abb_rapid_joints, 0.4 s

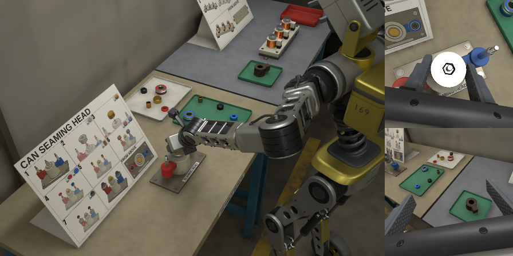R joints 4 59 34 124 -65 75 -31, 373 -266 323, 50 80 -34, 86 -50 9, 110. L joints 60 124 -87 122 -66 26 -31, 305 483 109, 62 -14 -78, -21 -98 0, 51. Torso joints 435. Base. Camera -478 1060 1004, 59 -48 -65, -64 -77 -1
T_ROB_R: MoveAbsJ [4.2,58.8,34.0,124.0,-64.7,75.3,-30.8], vmax, fine, tool0;
T_ROB_R: g_MoveTo 110.0;
T_ROB_L: MoveAbsJ [59.7,123.7,-87.0,121.6,-65.5,25.6,-31.2], vmax, fine, tool0;
T_ROB_L: g_MoveTo 51.5;
Set_torso [435.2];
Set_base [0.0,0.0,0.0];

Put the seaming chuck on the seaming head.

T_ROB_L: MoveAbsJ [59.7,123.6,-87.1,121.5,-65.4,25.7,-31.4], vmax, fine, tool0;
T_ROB_L: g_MoveTo 66.5;
Set_base [-0.2,0.0,0.0];
